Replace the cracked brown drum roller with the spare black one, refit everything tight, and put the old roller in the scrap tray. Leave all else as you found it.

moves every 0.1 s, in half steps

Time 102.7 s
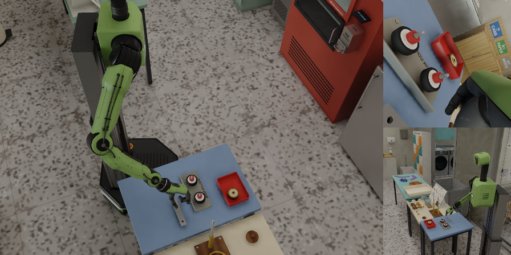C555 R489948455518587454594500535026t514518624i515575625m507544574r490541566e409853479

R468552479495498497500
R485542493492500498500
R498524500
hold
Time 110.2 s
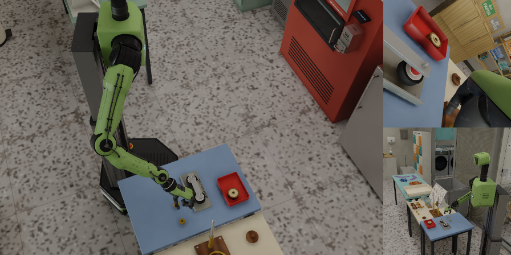C555 R491946449501591458600500501026t515518624i515575625m506543574r490540566e413854478

R485552449502530498500
R493556476502522500500
R502544492500514502500
R502524498
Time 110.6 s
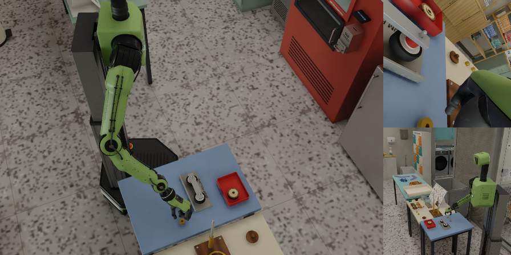C555 R489957442494591460599500485026t515518624i515575625m506543574r490540566e418862485

R502508498500502500500
hold
hold
R500514502
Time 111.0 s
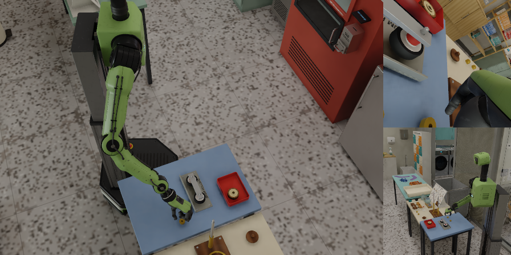C555 R489958442494591460599500484026t515518624i515575625m506543574r490540566e418863485

R501530504t500504500i500496500
R502536502t500503500i500497500m500500499
R502532500t501508499i501492499m500500498r500500498
R500520500t500501500i500499500m500501500r499500500
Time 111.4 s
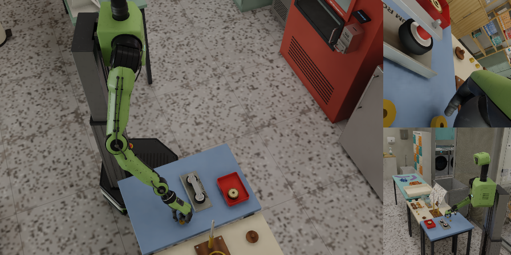C555 R489964442494591460599500484020t515522624i515571625m506543573r490540565e423868490

Rt500505499i500494499m500501500r500500499
Rt499498501i499502501m500500501r500500501
Rt500503500i500497500m500500499
Rt501508499i501492499m500500497r500500498
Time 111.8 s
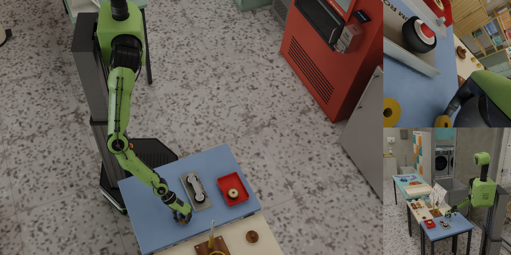C555 R489965442494591460599500484016t515525624i515569625m506544573r490540565e423869490

Rt501514497i501486497m500500497r500500497
Rt501513497i501487497m500500497r500500497
Rt500512497i501488497m500500497r500500497
Rt500512497i502488497m500500497r500500497
